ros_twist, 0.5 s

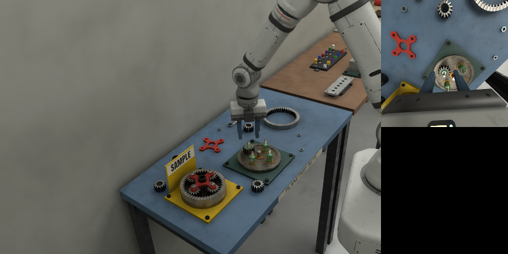R 498 -103 92, -1 0 -100, -90 -43 1, 45. Base. Camera 143 881 814, 42 -73 -54, -89 -44 -11

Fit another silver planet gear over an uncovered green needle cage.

twist: {linear: {x: 0.079, y: -0.224, z: -0.052}, angular: {x: 0.01, y: 0.00, z: 0.51}}
gripper: {position: 0.053}
cmd_vel: {linear: {x: 0.000, y: 0.000}, angular: {z: 0.000}}
